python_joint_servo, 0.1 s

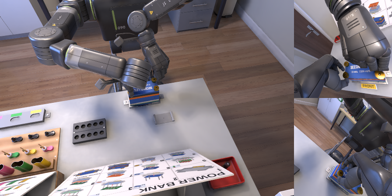R joints 111 12 -97 71 133 -111 -122, 454 -53 108, 0 0 -100, -99 -11 0, 15, tips 15 26 124, 16 68 125, 6 44 74, -10 40 66, -21 39 60. L joints 141 14 -115 125 87 -82 131, 415 52 109, 1 0 -100, -90 -45 0, 14, tips 15 -26 124, 15 -68 126, 7 -43 74, -10 -40 66, -21 -39 59. Torso joints 174. Base. Camera 899 -52 669, -57 8 -82, 19 98 -3
right.servo_j([1.944, 0.218, -1.694, 1.248, 2.313, -1.936, -2.137])
right.gripper.move(0.015)
right.move_thumb(0.015, 0.026, 0.124)
right.move_index(0.016, 0.068, 0.125)
right.move_middle(0.006, 0.044, 0.074)
right.move_ring(-0.010, 0.040, 0.066)
right.move_little(-0.021, 0.039, 0.060)
left.servo_j([2.462, 0.250, -2.007, 2.176, 1.520, -1.425, 2.287])
left.gripper.move(0.014)
left.move_thumb(0.015, -0.026, 0.124)
left.move_index(0.015, -0.068, 0.126)
left.move_middle(0.007, -0.043, 0.074)
left.move_ring(-0.010, -0.040, 0.066)
left.move_little(-0.021, -0.039, 0.059)
torso.move(0.174)
base.move(0.000, 0.000, 0.000)

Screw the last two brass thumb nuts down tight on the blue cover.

right.servo_j([1.941, 0.214, -1.704, 1.251, 2.301, -1.933, -2.159])
right.move_thumb(0.015, 0.027, 0.124)
right.move_index(0.015, 0.067, 0.125)
right.move_middle(0.006, 0.044, 0.073)
left.servo_j([2.449, 0.236, -2.015, 2.168, 1.523, -1.430, 2.304])
left.move_index(0.015, -0.067, 0.126)
left.move_middle(0.006, -0.043, 0.074)
left.move_ring(-0.010, -0.039, 0.066)
left.move_little(-0.022, -0.039, 0.059)
